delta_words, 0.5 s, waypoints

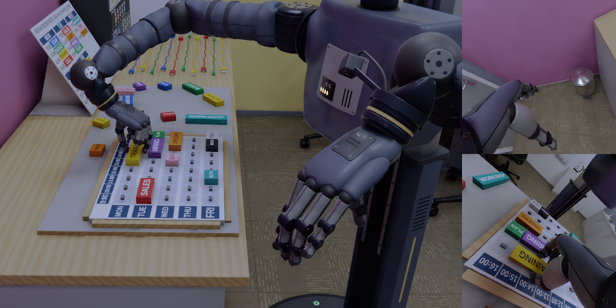R -223 594 1162, 0 100 0, 100 0 3, 17, tips 15 25 124, 15 69 126, 7 45 62, -10 43 56, -22 42 51. L 122 361 505, 0 100 0, 88 0 48, 96, tips 15 12 123, 21 -106 124, 4 -106 125, -13 -107 122, -28 -104 102. Base. Camera 638, 1 46 89, 100 -3 0

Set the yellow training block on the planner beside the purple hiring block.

R up 18 away 1 tipaway 0 open 4t500497500i500503500m500500502r500500501l500500500 L right 0 B500500500
